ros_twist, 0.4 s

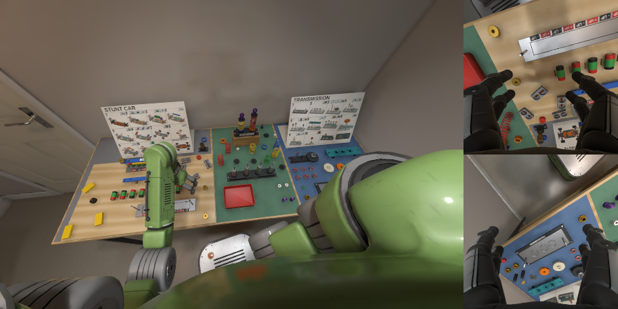R 111 -566 178, 0 0 -100, 68 73 0, 126, tips 18 -74 147, 18 74 147, -18 74 147, -18 -74 147. L 411 117 134, 0 1 -100, 45 89 0, 92, tips 18 56 147, 18 -52 147, -18 -52 147, -18 52 147. Base. Camera 98 -22 793, 52 -16 -84, -29 -96 0

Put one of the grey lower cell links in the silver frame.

right_twist: {linear: {x: 0.000, y: 0.000, z: 0.000}, angular: {x: 0.00, y: 0.00, z: 0.00}}
right_gripper: {position: 0.126}
right_thumb: {thumb_x: 0.000, thumb_y: 0.000, thumb_z: 0.000}
right_index: {index_x: 0.000, index_y: 0.000, index_z: 0.000}
right_middle: {middle_x: 0.000, middle_y: 0.000, middle_z: 0.000}
right_ring: {ring_x: 0.000, ring_y: 0.000, ring_z: 0.000}
left_twist: {linear: {x: 0.096, y: -0.052, z: -0.089}, angular: {x: 0.00, y: 0.01, z: -0.85}}
left_gripper: {position: 0.065}
left_thumb: {thumb_x: 0.000, thumb_y: -0.026, thumb_z: 0.000}
left_index: {index_x: 0.000, index_y: 0.035, index_z: 0.000}
left_middle: {middle_x: 0.000, middle_y: 0.035, middle_z: 0.000}
left_ring: {ring_x: 0.000, ring_y: -0.035, ring_z: 0.000}
cmd_vel: {linear: {x: 0.000, y: 0.000}, angular: {z: 0.000}}
